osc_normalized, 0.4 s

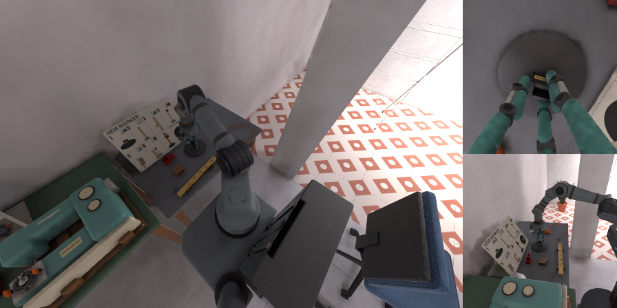R 605 -212 42, -1 1 -100, 47 88 1, 30. Camera -13 115 874, 37 -43 -82, -76 -65 0

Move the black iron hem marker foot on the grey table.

[0.001, 0.000, 0.036, 0.000, 0.000, 0.000, 0.71]
